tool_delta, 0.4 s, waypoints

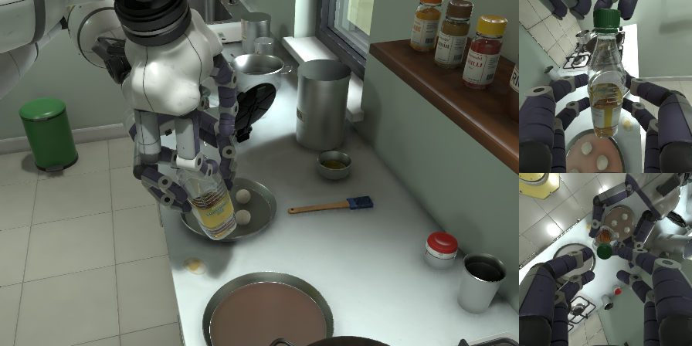R -96 419 681, 11 93 36, 29 -38 88, 52, tips 29 -39 234, 29 39 235, -29 39 235, -29 -39 234. L -109 559 747, 51 44 -74, -86 28 -43, 65, tips 29 44 233, 29 -46 234, -29 -45 234, -29 45 233. Camera 1678, 0 58 82, 100 0 0

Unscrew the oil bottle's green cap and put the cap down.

R500501509499499497501t500500500i500500500m500500500r500500500 L500500500500500500485t500476493i500539487m500539487r500461487
